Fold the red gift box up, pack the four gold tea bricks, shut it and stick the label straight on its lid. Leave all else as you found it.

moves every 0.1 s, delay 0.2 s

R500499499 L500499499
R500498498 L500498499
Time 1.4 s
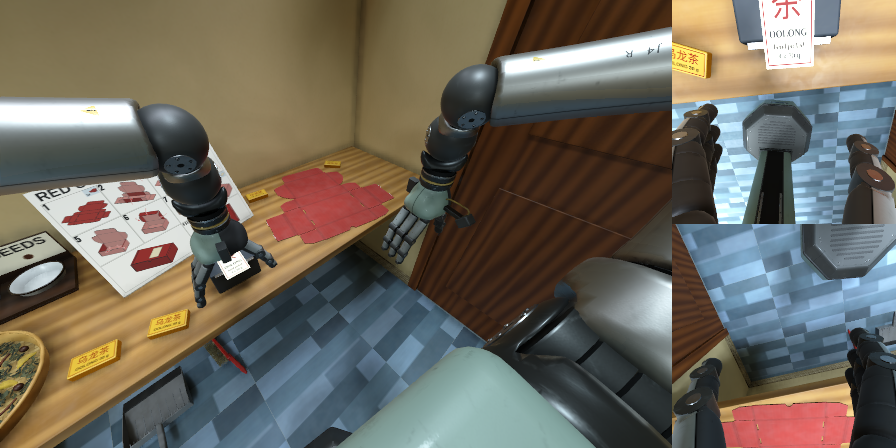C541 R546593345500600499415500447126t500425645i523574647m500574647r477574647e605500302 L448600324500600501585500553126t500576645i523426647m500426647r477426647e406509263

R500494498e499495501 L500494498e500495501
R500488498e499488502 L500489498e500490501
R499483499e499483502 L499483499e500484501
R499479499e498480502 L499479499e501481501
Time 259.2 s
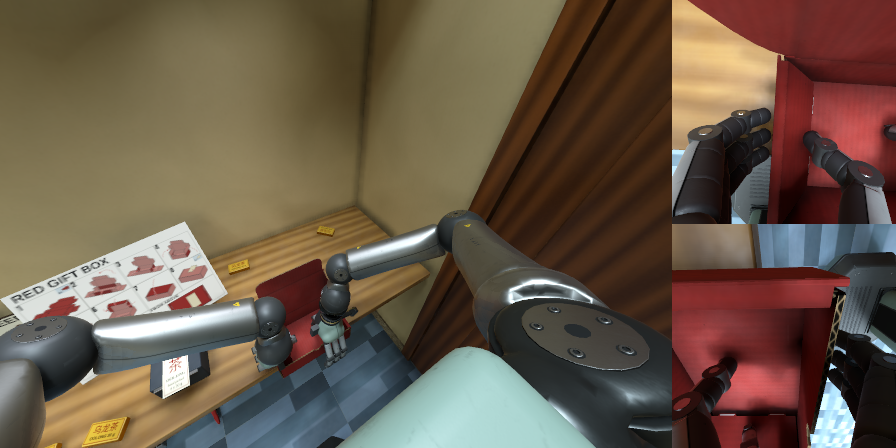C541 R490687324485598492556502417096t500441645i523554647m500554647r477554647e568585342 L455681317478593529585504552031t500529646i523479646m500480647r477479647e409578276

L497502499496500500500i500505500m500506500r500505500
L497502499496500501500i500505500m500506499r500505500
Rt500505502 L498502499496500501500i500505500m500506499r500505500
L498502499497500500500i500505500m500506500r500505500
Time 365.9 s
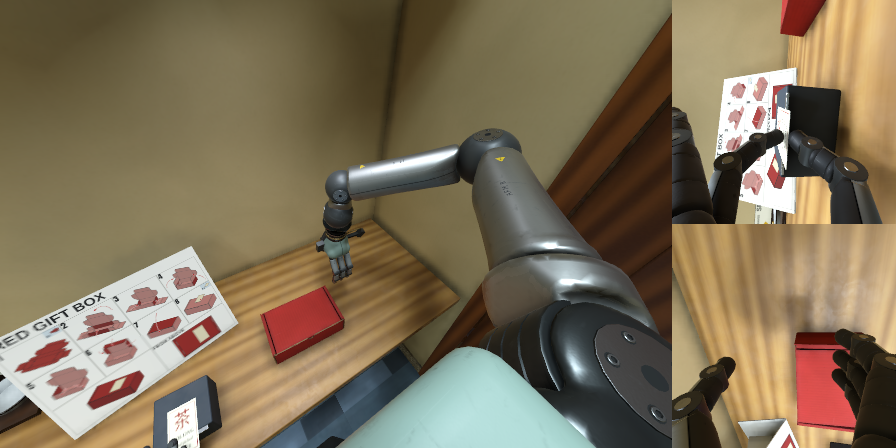C541 R496647371492599514549516414102t500439645i523559647m500558647r477559647e568545348 L420672259478514597507599488001t500513645i523402633m500494647r477401633e395609160

Lt500496500m500501499
Lt500495500m500501499
Lt500498499m500505498
Lt500496498i500497498m500511496r500498498
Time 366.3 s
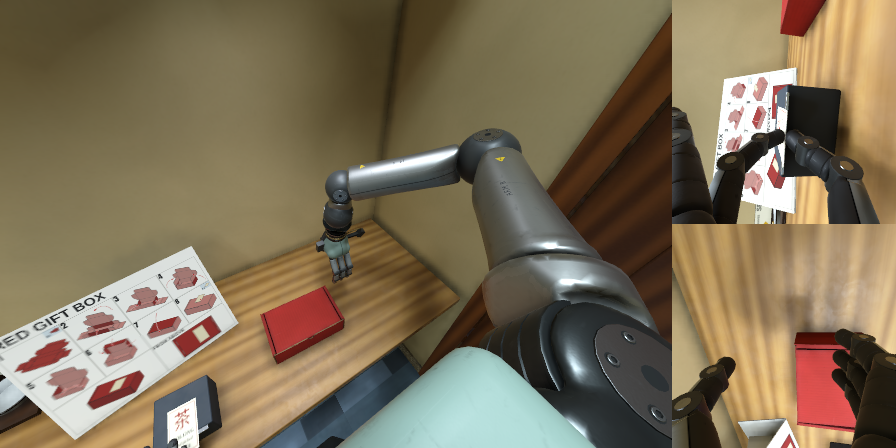C541 R496647371492599514549516414102t500439645i523559647m500558647r477559647e568545348 L420672259478514597507599488000t500510645i523402633m500494647r477401633e395609160

Lt500494496i500501501m500516492r500502502
Lt500493496i500505504m500515493r500505504
Lt500492496i500507506r500506504
Li500507505r500506504
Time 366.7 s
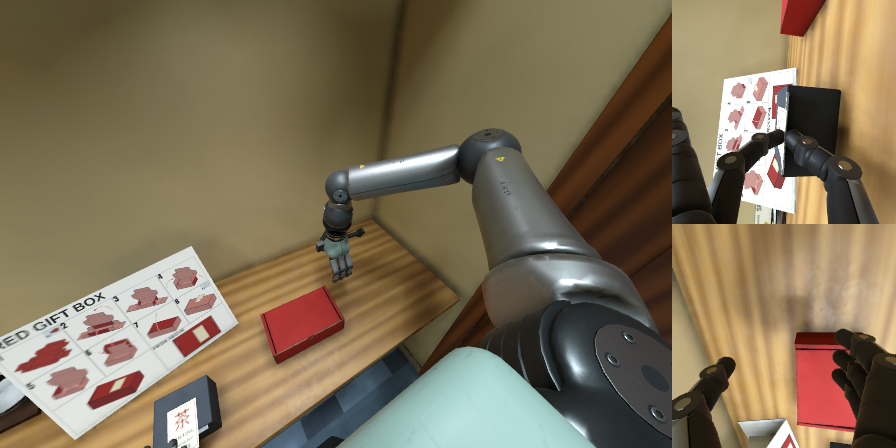C541 R496647371492599514549516414102t500439645i523559647m500558647r477559647e568545348 L420672259478513597507599488000t500509645i523401632m500495647r477402634e395609160

Li500505504r500506504
Lr500507504
Lr500507504
hold
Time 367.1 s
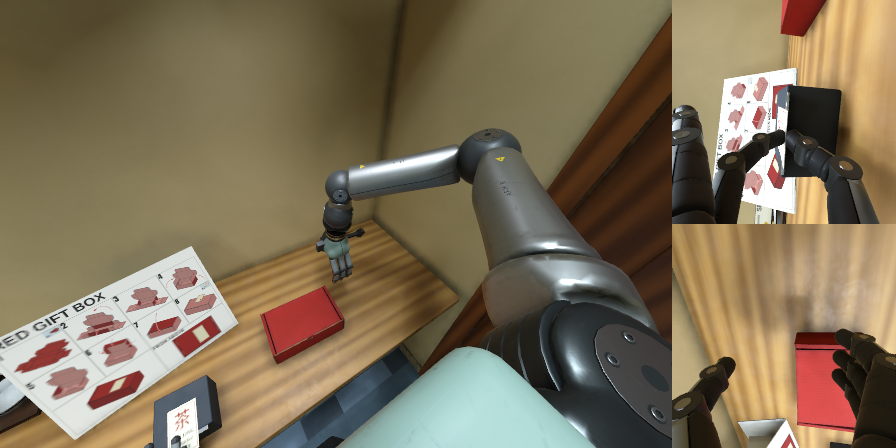C541 R496647371492599514549516414102t500439645i523559647m500558647r477559647e568545348 L420672260478513597507599488000t500509644i523411640m500495646r477409639e395609160

Li500501500r500505503
hold
Li500502501r500504502
Li500505503r500502501
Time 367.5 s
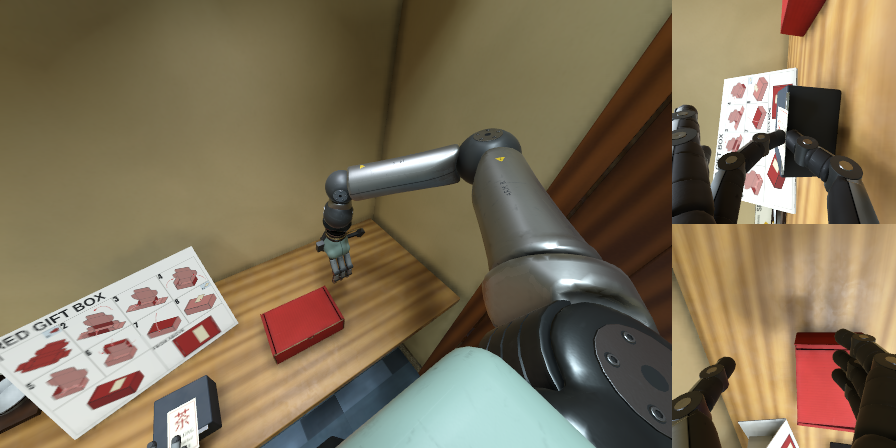C541 R496647371492599514549516414102t500439645i523559647m500558647r477559647e568545348 L420672260478513597507599488000t500509644i523412640m500495646r477417643e395609160

hold
L501498498
L501492495
L503484490
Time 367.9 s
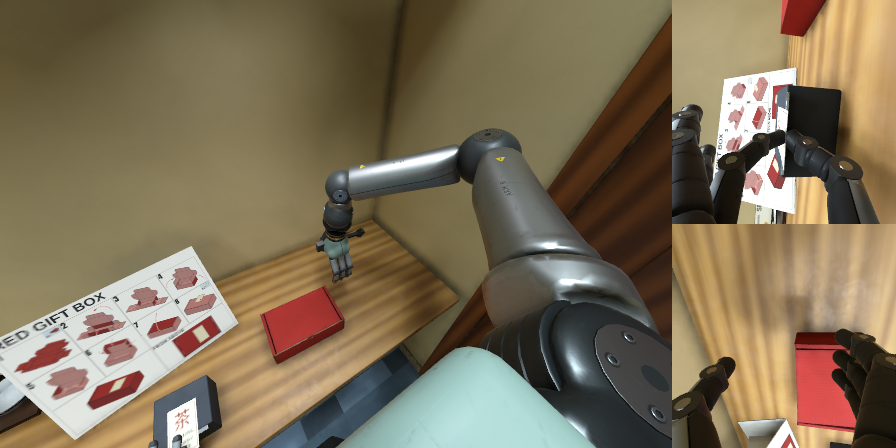C541 R496647371492599514549516414102t500439645i523559647m500558647r477559647e568545348 L420672260478513597507599488000t500509644i523415642m500495646r477420644e395609160

L505476481e496482483
L507470479e496479481
L511473489
L515478505
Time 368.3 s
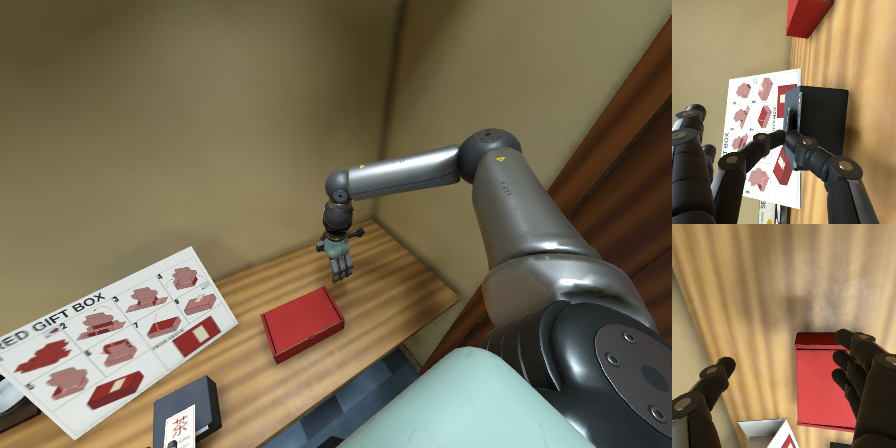C541 R496647371492599514549516414102t500439645i523559647m500558647r477559647e568545347 L421666255478514597507599487000t500509644i523417643m500496646r477420644e393605156

L519487522
L522494534
L524496541501501500500
L526496545
